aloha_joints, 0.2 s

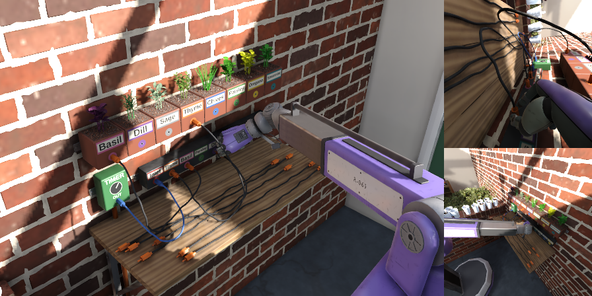R joints 27 80 228 56 -69 -146, 805 -216 88, 70 -4 -72, 6 100 0, 0, tips 15 39 122, 16 63 122, 7 33 70, -7 29 64, -17 31 56. Torso joints 709. Base. Camera -41 696 878, 58 -62 -53, -73 -68 0
[0.478, 1.392, 0.228, 0.986, -1.203, -2.551, 0.00, 0.015, 0.039, 0.122, 0.016, 0.063, 0.122, 0.007, 0.033, 0.070, -0.007, 0.029, 0.064, -0.017, 0.031, 0.056, 0.709, 0.000, 0.000, 0.000]

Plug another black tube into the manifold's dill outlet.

[0.475, 1.393, 0.234, 0.986, -1.201, -2.549, 0.01, 0.017, 0.050, 0.117, 0.016, 0.057, 0.121, 0.007, 0.033, 0.069, -0.008, 0.029, 0.062, -0.017, 0.031, 0.057, 0.709, 0.000, 0.000, 0.000]
